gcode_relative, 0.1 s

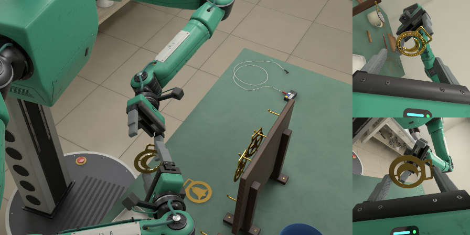R 479 -244 257, -56 82 -13, 25 32 92, 87. L 439 -191 249, 38 -93 1, -48 -19 85, 98. Camera 746 -827 1064, -24 65 -72, 94 33 0

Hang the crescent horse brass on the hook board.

T1 G91 G1 X0.0 Y0.0 Z0.0 A0.0 B0.0 C0.0 S75.8
T2 G91 G1 X1.1 Y-1.1 Z0.0 A0.0 B0.0 C0.0 S94.0
